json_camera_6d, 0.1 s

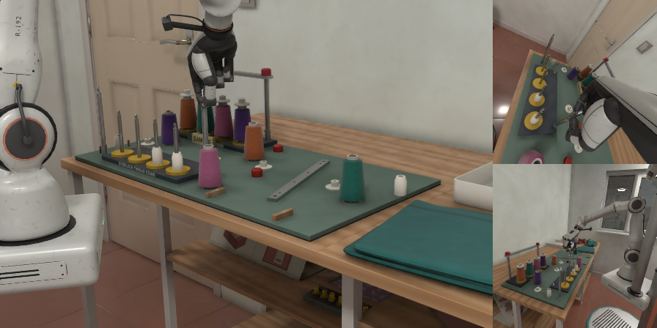R -94 -130 1523, 5 96 28, -26 -26 93, 4, tips 24 48 155, 25 86 157, 9 62 105, -14 57 93, -30 56 84. Base. Camera 466, -3 -96 -28
{"arm": {"position": [-0.094, -0.130, 1.523], "rotation": [-0.964, 0.117, -0.241, -0.263, -0.257, 0.930], "gripper": 0.004, "thumb": [0.024, 0.048, 0.155], "index": [0.025, 0.086, 0.157], "middle": [0.009, 0.062, 0.105], "ring": [-0.014, 0.057, 0.093], "little": [-0.030, 0.056, 0.084]}, "base": [0.000, 0.000, 0.000]}

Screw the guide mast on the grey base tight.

{"arm": {"position": [-0.096, -0.130, 1.524], "rotation": [-0.780, 0.194, -0.595, -0.625, -0.195, 0.756], "gripper": 0.004, "thumb": [0.024, 0.048, 0.154], "index": [0.025, 0.085, 0.156], "middle": [0.009, 0.062, 0.105], "ring": [-0.014, 0.057, 0.094], "little": [-0.030, 0.056, 0.083]}, "base": [0.000, 0.000, 0.000]}
